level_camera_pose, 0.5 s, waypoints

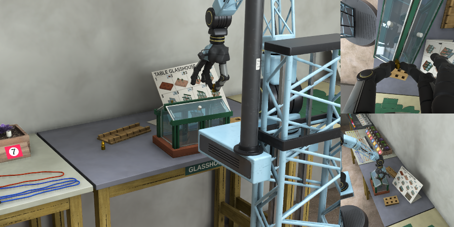R 179 547 2079, -3 100 4, -66 -6 75, 8, tips 0 -16 176, 30 94 176, 0 15 178, -30 95 176. Base. Camera 792, 0 31 95, 100 1 0
R545637770497600504434494575008t500500500i500500500m500500500r500500500 B500500500

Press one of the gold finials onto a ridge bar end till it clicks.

R545638770495600505434493575000t500518492m500471486
